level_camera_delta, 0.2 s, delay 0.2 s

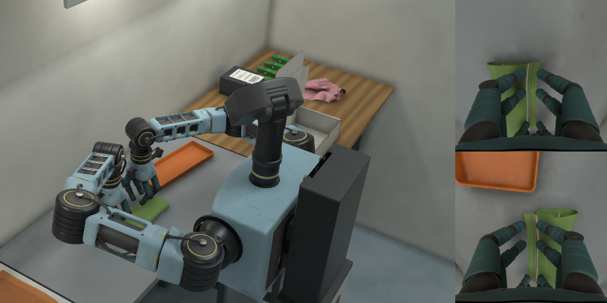R -172 1131 1374, 0 100 0, 84 0 -55, 16, tips 18 -16 131, 19 16 131, -19 16 131, -19 -16 131. L -242 1129 1258, 0 100 0, -84 0 55, 15, tips 19 16 131, 19 -15 131, -19 -16 131, -19 16 131. Base. Camera 1162, 4 57 82, 100 -7 0

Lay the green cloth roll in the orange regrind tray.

R474504515500500500503t500499500i500502500m500502500r500498500 L478510513500500500504t500501500i500497500m500498500r500502500 B500500500
